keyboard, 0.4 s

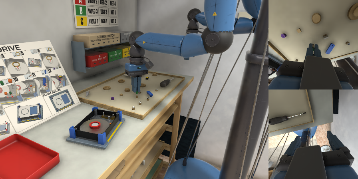R 331 207 1104, 0 100 0, 54 0 84, 94. L 14 311 819, -1 100 0, 90 1 43, 8. Base. Camera 360, 1 36 93, 100 -2 0

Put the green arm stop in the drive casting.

L> a22 r30 s61 q12 x8
